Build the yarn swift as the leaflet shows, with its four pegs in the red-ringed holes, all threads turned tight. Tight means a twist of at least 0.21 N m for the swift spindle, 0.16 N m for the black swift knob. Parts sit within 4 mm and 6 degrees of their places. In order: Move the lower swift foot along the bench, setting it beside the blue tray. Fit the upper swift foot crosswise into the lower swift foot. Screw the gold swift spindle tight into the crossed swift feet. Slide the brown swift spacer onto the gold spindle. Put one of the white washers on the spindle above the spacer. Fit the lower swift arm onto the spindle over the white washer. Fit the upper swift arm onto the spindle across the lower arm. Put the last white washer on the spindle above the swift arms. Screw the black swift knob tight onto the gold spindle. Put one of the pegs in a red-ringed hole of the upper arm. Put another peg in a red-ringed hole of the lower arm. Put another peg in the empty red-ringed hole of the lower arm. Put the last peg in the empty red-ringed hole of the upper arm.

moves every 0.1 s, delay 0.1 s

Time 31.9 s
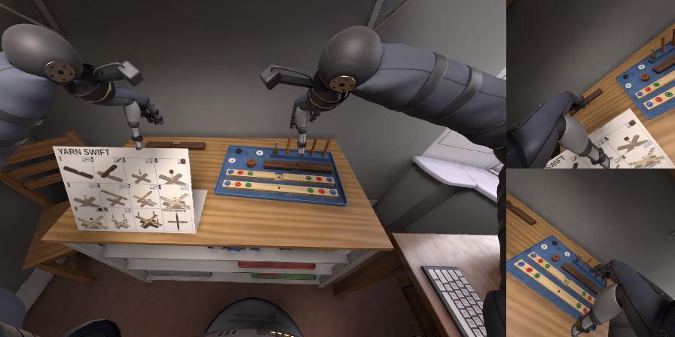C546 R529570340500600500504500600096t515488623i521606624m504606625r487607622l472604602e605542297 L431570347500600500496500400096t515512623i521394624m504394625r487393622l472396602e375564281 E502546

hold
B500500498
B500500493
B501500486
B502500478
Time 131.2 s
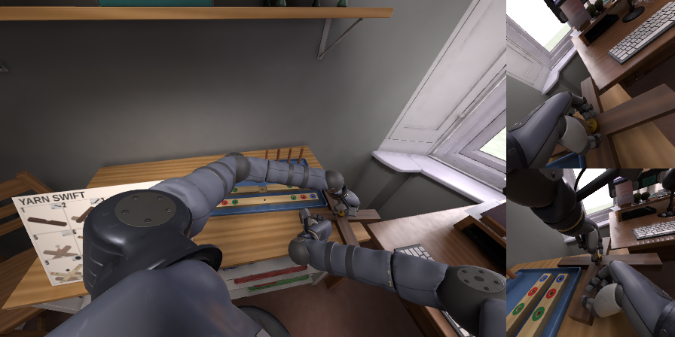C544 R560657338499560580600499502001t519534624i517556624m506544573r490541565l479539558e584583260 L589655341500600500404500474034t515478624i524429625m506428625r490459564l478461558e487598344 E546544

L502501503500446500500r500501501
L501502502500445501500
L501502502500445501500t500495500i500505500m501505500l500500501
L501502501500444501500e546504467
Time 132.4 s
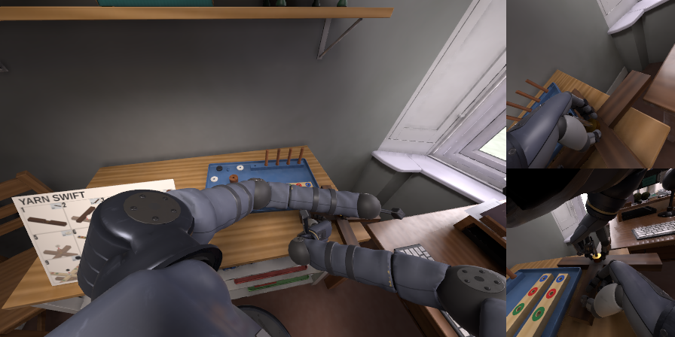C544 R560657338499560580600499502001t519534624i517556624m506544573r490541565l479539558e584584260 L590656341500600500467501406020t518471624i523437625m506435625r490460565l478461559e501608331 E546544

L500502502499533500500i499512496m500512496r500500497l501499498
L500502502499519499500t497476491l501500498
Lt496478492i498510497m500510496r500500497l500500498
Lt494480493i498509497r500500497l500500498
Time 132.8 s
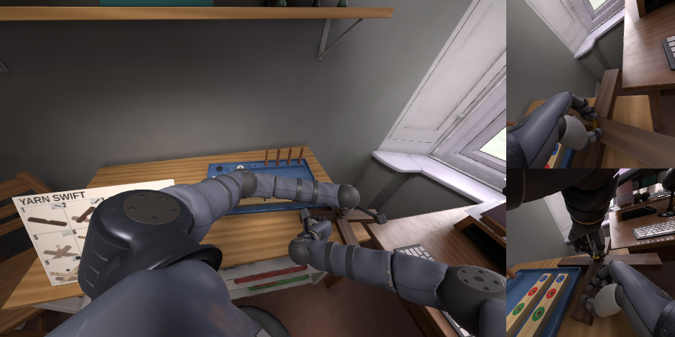C544 R560657338499560580600499502001t519534624i517556624m506544573r490541565l479539558e584584260 L590656341500600500429500429018t520470624i524438625m506436625r490460561l479460555e492605337 E546544

Lt494481494i498508498m500509497l500500498
L501503502500505501500t493483494m500508497r500499498l500499498
L501503502500517501500r500499498l500499498e492492509
L500503502500527500500t492484495i499507498m500507498
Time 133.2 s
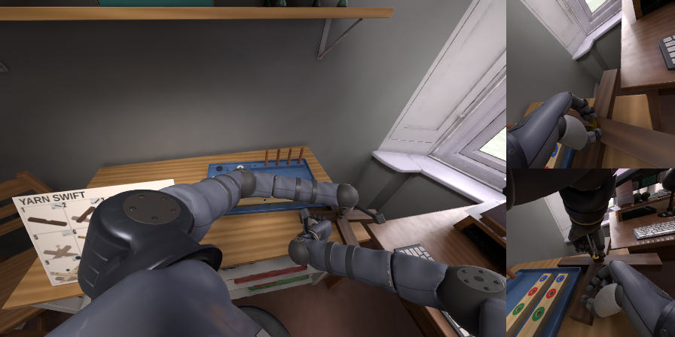C544 R560657338499560580600499502001t519534624i517556624m506544573r490541565l479539558e584584261 L590656341500600500427500431019t520470624i524438625m506436625r490460558l479460553e492605338 E546544

L500503502499530500500r500499499l500499499
L501502503499526500500t492484495l500499499
L500502505500515500500t491486495i500505498m500508497r499499499
L500502505i500503499r499499499
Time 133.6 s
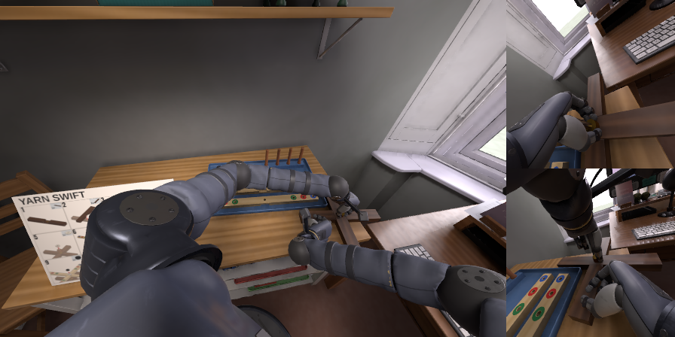C544 R560657338499560580600499502001t519534624i517556624m506544573r490541565l479539558e584583261 L590656341500600500407500464017t519470624i523439625m506435625r490459557l478459551e487601342 E546544

Lt490487496r499498499
hold
Lt494492498i500501500m500505498r500499500
Lt499498500m500501500r500501500
Lt500501500i500499500m500499500
Lt499502500i500497500m500497500
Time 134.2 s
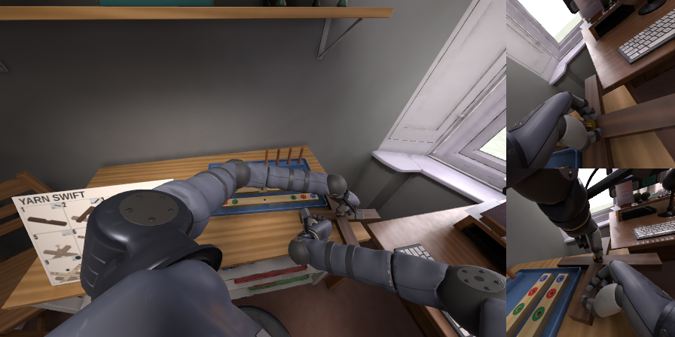C544 R560657338499560580600499502001t519534624i517556624m506544573r490541565l479539558e584583261 L590656341500600500405500468018t520470624i524440625m505435626r490457556l478458551e487600343 E546544

Lt498503500i500496500m500496500
Lt497506500i500492500m500494500r500501502l500501501
Lt496508500i500489500m501493500r500503503
Lt495508500i500492501m501494500r500501506l501502505
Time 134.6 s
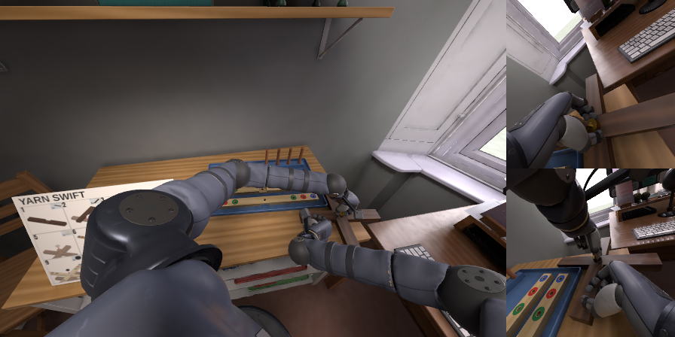C544 R560657338499560580600499502001t519534624i517556624m506544573r490541565l479539558e584583260 L590656341500600500405500468026t520474624i524435625m505431625r490458556l478458551e487600343 E546544

Lt497504500m501496500l501501504
Lt497502500m500499500r500500503l501502504
Lt499500500r500500502l501501503
Lt500499500i499499500m500501500r500500502
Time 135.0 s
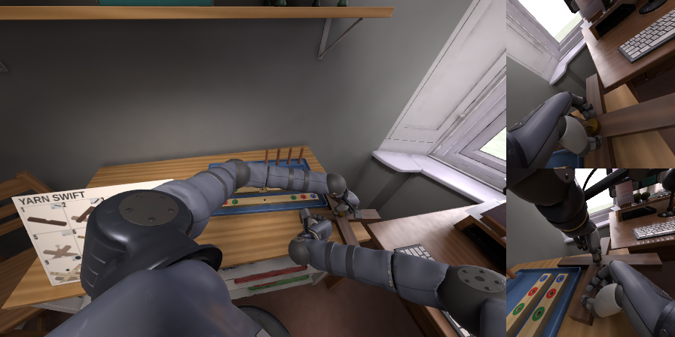C544 R560657338499560580600499502001t519534624i517556624m506544573r490541565l479539558e584583260 L590656342500600500405500468040t515481624i524427626m506425625r490460563l479461557e487600343 E546544

Lr500500502l500500502
Lr500500502
Lr500500502l500500501
Ll500500501
hold
hold
L500503501i501499500
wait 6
Li500499499
hold
hold
Li500501501
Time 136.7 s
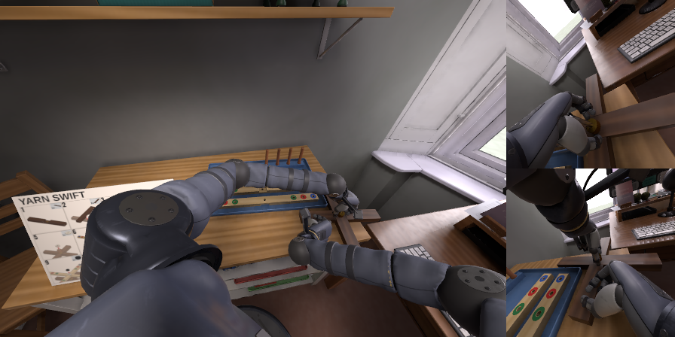C544 R560657338499560580600499502001t519534624i517556624m506544573r490541565l479539558e584583260 L590656341500600500405500468039t515480624i524426625m506426625r490460566l478461559e487600343 E546544

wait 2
Lt500492500i500507500m500509500
Lt500494500m500506500
Lt501487497i499508498m500506498r500500499l501499499
Lt502475492i498513496m499511495r500500497l501499498
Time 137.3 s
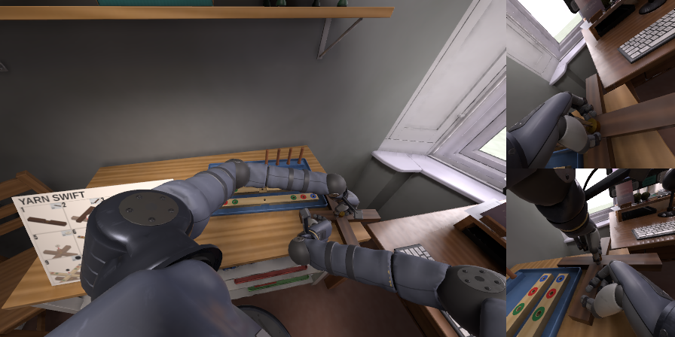C544 R560657338499560580600499502001t519534624i517556624m506544573r490541565l479539558e584583260 L590656341500600500405500468028t515475624i524431626m506432625r490460566l478461559e487600343 E546544

Lt503467487i498517495m499515494l501499497
Lt503470488i498513496r500500497
L502501502500501500500r500500497l500500498
L502502502500502500500i498512496l500500498
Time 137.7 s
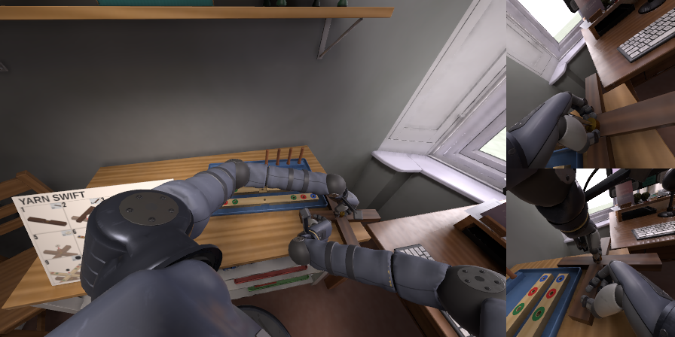C544 R560657338499560580600498502001t519534624i517556624m506544573r490541565l479539558e584583260 L589656341500600500405500468019t515470623i523436624m505435624r490460562l479460556e487600343 E546544

L502502503500511500500r500500497l500500498
L502502503500525500500l500499498
L502502502500535500500t502473489m500512495r500499497l500499498e504483508
L502502501499538500500t498473490m501510496l500499498
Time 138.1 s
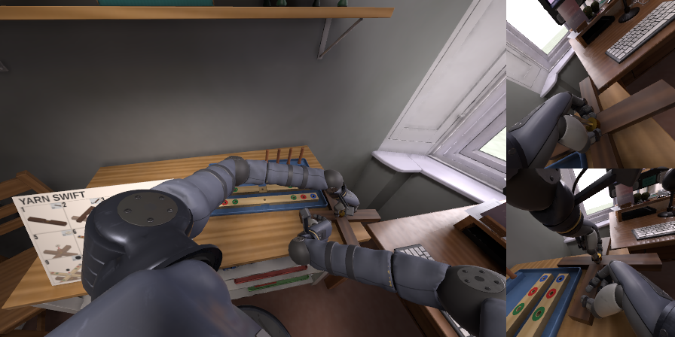C544 R560657338499560580600498502001t519534624i517556624m506544573r490541565l479539558e584583261 L589656342500600500400500492019t520470623i523436624m505436624r490460559l478460554e486598344 E546544

L502502501499537500500t495475490i499512496r500499498l500499498
L502501500499534500500t491476491r500499498
L502501501500528499500t489477491l500499499
L502501502500516499500t488478491i499509497r500499499
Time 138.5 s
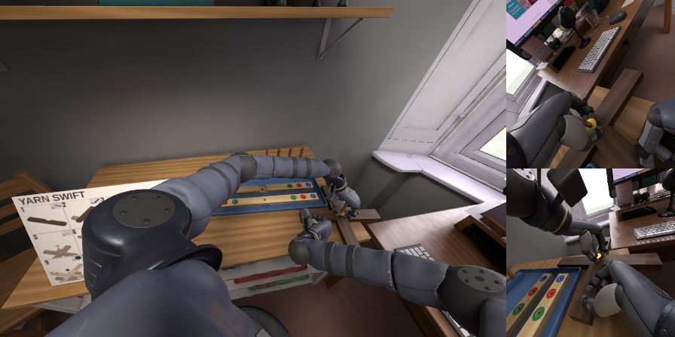C544 R560657338499560580600498502001t519534624i517556624m506544573r490541565l479539558e584583261 L589656341500600500409500542016t524468623i523438624m506437624r490459557l478458551e491595344 E546544

hold
Lt487479492i500506499m500509497r499499499
Lt486479492i500505499
Lt495487496i500503499m500506498r500499500
Lt498497499i499500499m500502499r501500500
Lt501501500i499498500m500499500
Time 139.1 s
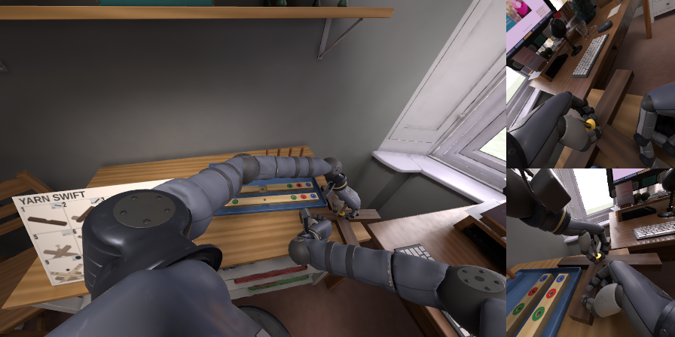C544 R561657338499560580600498502001t519534624i517556624m506544573r490541565l479539558e585583261 L589656341500600500413500550015t522468623i524440624m506436624r490457556l478458551e494595343 E546544

Lt500502500i499497500m500498500
Lt499503500i500496500m500496500
Lt497506500i500494500m500494500r500501501l500501501
Lt493509500i501492501m500494500r500502504l501502503
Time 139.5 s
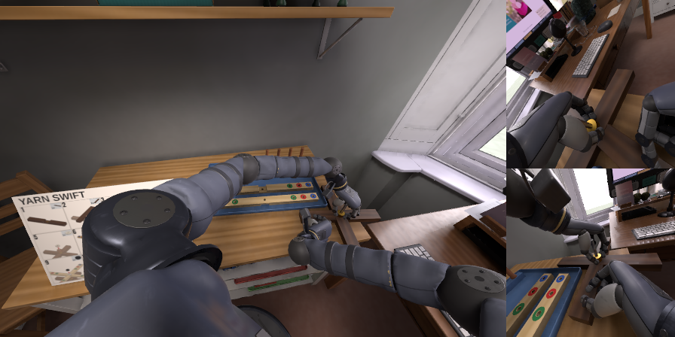C544 R560657338499560580600498502001t519534624i517556624m506544573r490541565l479539558e584583261 L590656341500600500413500550021t525471623i523437623m506434624r491458556l478458551e494595343 E546544

Lt490509501i501493502m500495501l501503504
Lt490508501r499501507l501501505
Li500498501l500501503
Lt495503500i500499500
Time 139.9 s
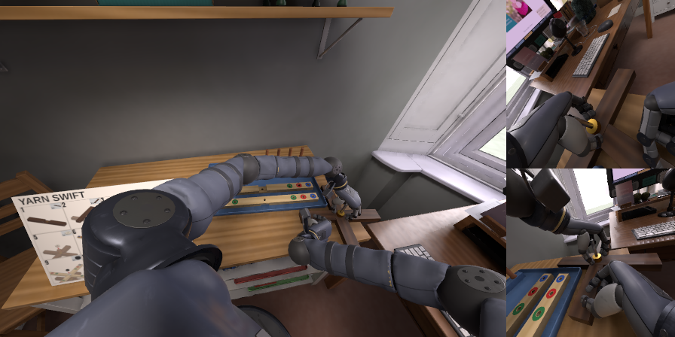C544 R560657338499560580600499502001t519534624i517556624m506544573r490541565l479539558e584583260 L590656341500600500413500550038t516481624i524428625m506427625r490460561l479461555e494595343 E546544

Lt497501500i500499500r500500502l500500502
Lr500500502
Lt499499500m500499500
Lt500499500l501500501
L501499502t501498500
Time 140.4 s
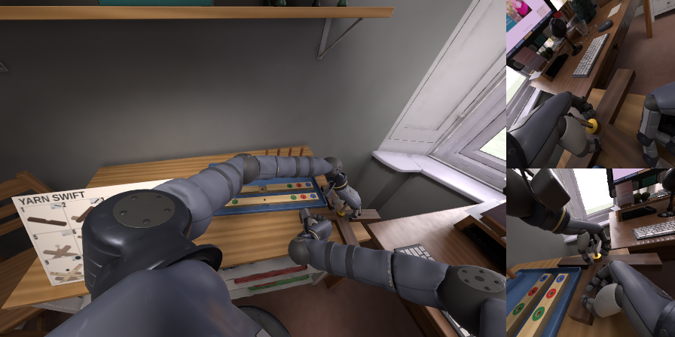C544 R560657338499560580600499502001t519534624i517556624m506544573r490541565l479539558e584583261 L590656341500600500413500550041t512482624i524427625m506427625r490460566l478461558e494595343 E546544

L501491502l500500501
L501480502t502498500
L501469502t502499500
L501464501t502506500i500493500m500494500e497481509
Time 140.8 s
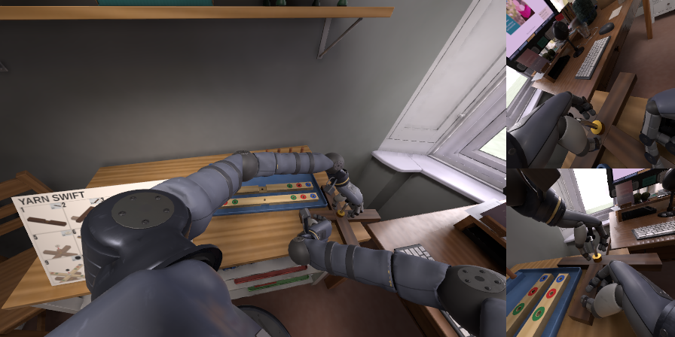C544 R560657338499560580600499502001t519534624i517556624m506544573r490541565l479539558e584583260 L590650342500600500413500550039t513481624i524427625m506426625r490460566l478461559e493593344 E546544

L500462501t501507500m500493500e497480509
L496463504i500494500e494481509
L484465510
L471468515
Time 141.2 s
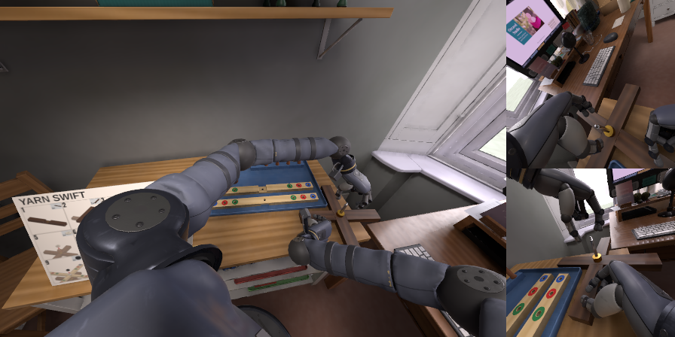C544 R560657338499560580600499502001t519534624i517556624m506544573r490541565l479539558e584584261 L588633342501600500413500550052t515487624i524420625m506420625r490460566l478461559e491586348 E546544

L462473519499499501500
L458478521
L456483522499499500500
L455486522500499500500
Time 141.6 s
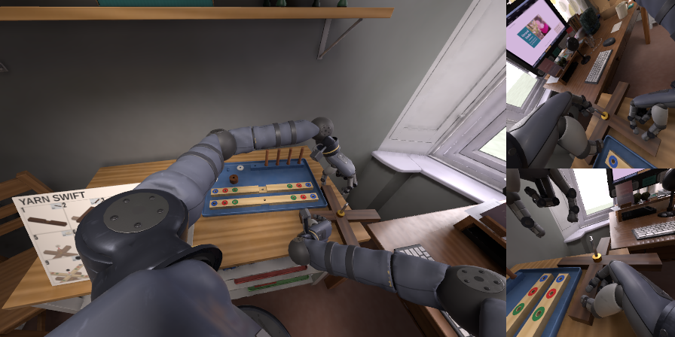C544 R560657338499560580600499502001t519534624i517556624m506544573r490541565l479539558e584584260 L571621350500600500413500549053t515487624i524420625m506419625r490460566l478461559e477580353 E546544

L454490523500499501500e458490503
L454492523e460488501
L454496524499499501500
L454499524499499500500
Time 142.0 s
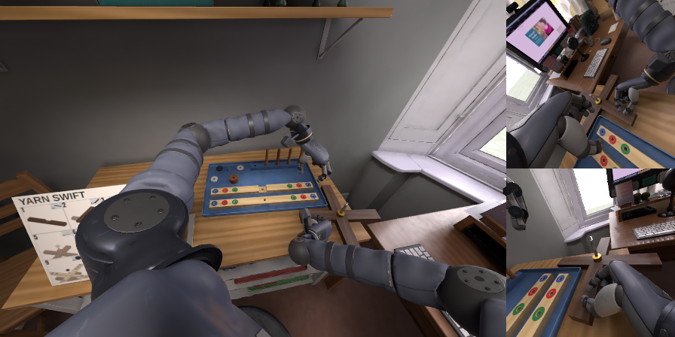C544 R560657338499560580600499502001t519534624i517556624m506544573r490541565l479539558e584584260 L551616359500600501412500548053t515487624i524420625m506419625r490460566l478461559e458576354 E546544

L454501523499499500500
L453503523
L454506524500499501500
L454508524500498501500
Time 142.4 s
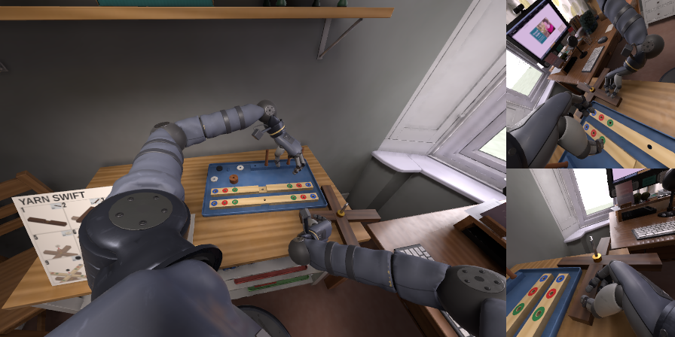C544 R560657338499560580600499502001t519534624i517556624m506544573r490541565l479539558e584583260 L530617368501600500411500546053t515487624i524420625m506419625r490460566l478461559e441574351 E546544

L454510523
L454513522
L455516522500499500500
L456518523
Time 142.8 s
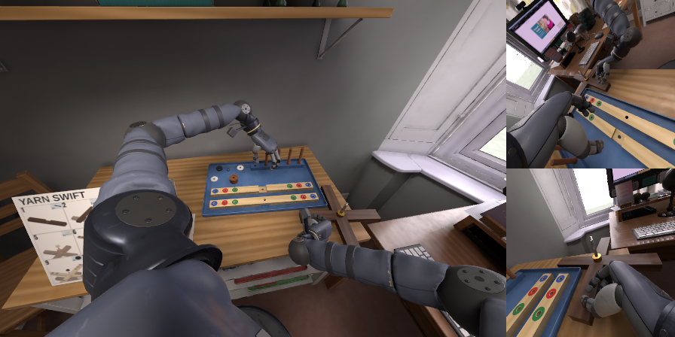C544 R560657338499560580600499502001t519534624i517556624m506544573r490541565l479539558e584583260 L510621377500600500411500545053t515487624i524420625m506419625r490460566l478461559e428571346 E546544

L457521522
L458524521499499501500
L459527521
L462528520500499501500
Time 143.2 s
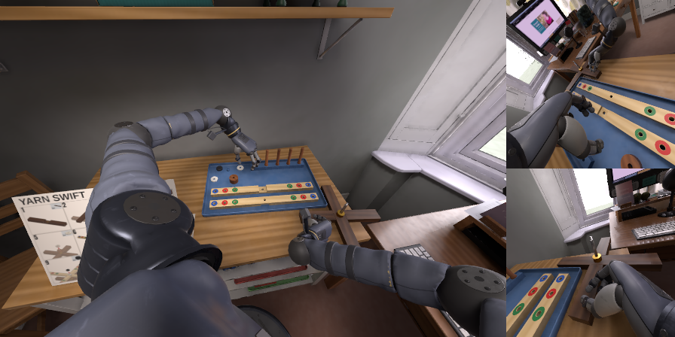C544 R560657338499560580600499502001t519534624i517556624m506544573r490541565l479539558e584583260 L491630386500600500410500543053t515487624i524420625m506419625r490460566l478461559e421569343 E546544

L467529517500499500500
L474528514500499500500
L484525509e504503503
L493518505
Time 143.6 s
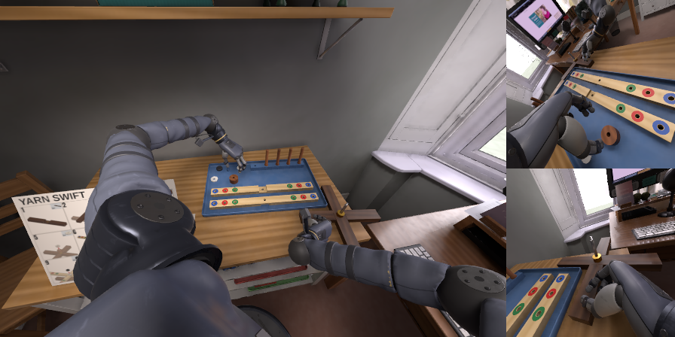C544 R560657338499560580600498502001t519534624i517556624m506544573r490541565l479539558e584583260 L478641392500600500409501542053t515487624i524420625m506419625r490460566l478461559e420571342 E546544

L498509503
hold
hold
L501501502
hold
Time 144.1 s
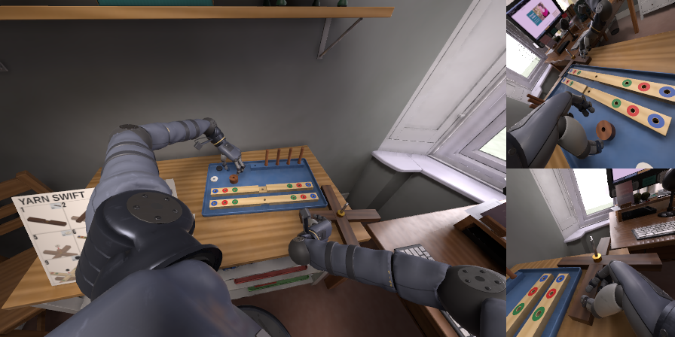C544 R560657338499560580600499502001t519534624i517556624m506544573r490541565l479539558e584583260 L476644393500600500409500542053t515487624i524420625m506419625r490460566l478461559e421571342 E546544

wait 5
L502501501
hold
L501501502
hold
hold
hold
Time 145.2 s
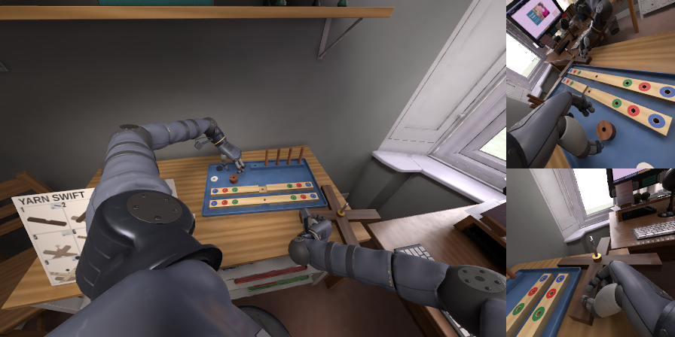C544 R560657338499560580600499502001t519534624i517556624m506544573r490541565l479539558e584583260 L476644393500600500409500542053t515487624i524420625m506419625r490460566l478461559e421571342 E546544

Le501494501
hold
Le502492503
hold
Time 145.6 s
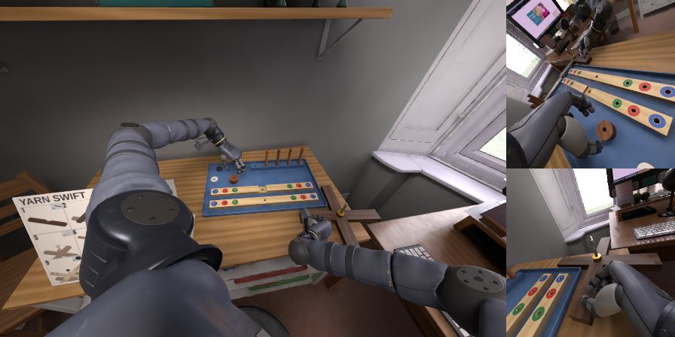C544 R560657338499560580600499502001t519534624i517556624m506544573r490541565l479539558e584584260 L477645393500600500409500542053t515487624i524420625m506419625r490460566l478461559e421570343 E546544

Le501493502
hold
Le501493501
hold
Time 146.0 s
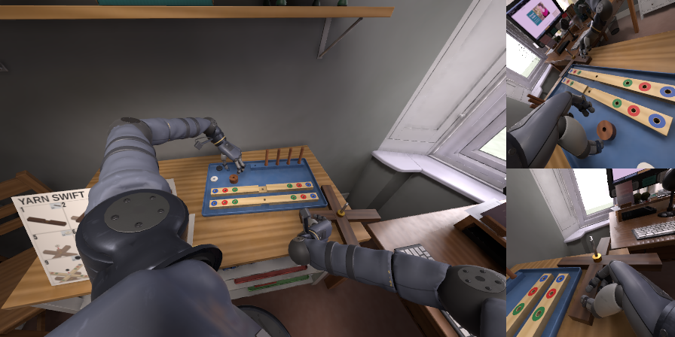C544 R560657338499560580600499502001t519534624i517556624m506544573r490541565l479539558e584583260 L476644393500600500409500542053t515487624i524420625m506419625r490460566l478461559e422567344 E546544

Le502493502
hold
hold
hold
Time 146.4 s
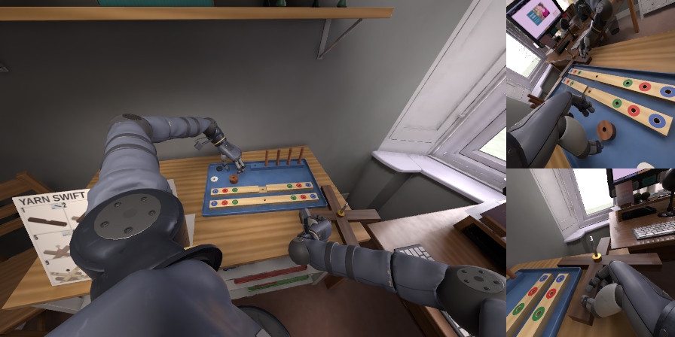C544 R560657338499560580600499502001t519534624i517556624m506544573r490541565l479539558e584584260 L477645393500600500409500542053t515487624i524420625m506419625r490460566l478461559e423565344 E546544

hold
L501508502
L501516502
L501523502
L501526502e512506507
